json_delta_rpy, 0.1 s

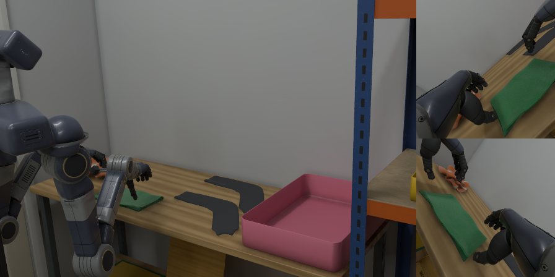R 453 12 885, 34 21 -92, 71 58 40, 73, tips 15 3 124, 21 91 125, 4 91 125, -13 90 122, -28 91 109. L 424 220 903, 43 -3 -90, -90 10 -43, 63, tips 15 -8 125, 21 -86 125, 4 -85 126, -13 -84 122, -28 -88 109. Base. Camera -518 -1350 1522, 67 69 -28, 70 -71 -5

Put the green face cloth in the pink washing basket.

{"right": {"position": {"x": 2.0, "y": -0.4, "z": -1.7}, "rotation": {"roll": -1.0, "pitch": 0.5, "yaw": 3.9}, "grip": 0.79, "little": {"little_x": -0.1, "little_y": 1.2, "little_z": -0.3}}, "left": {"position": {"x": 3.9, "y": -0.3, "z": 3.1}, "rotation": {"roll": 0.2, "pitch": 0.6, "yaw": -2.0}, "grip": 0.67}}
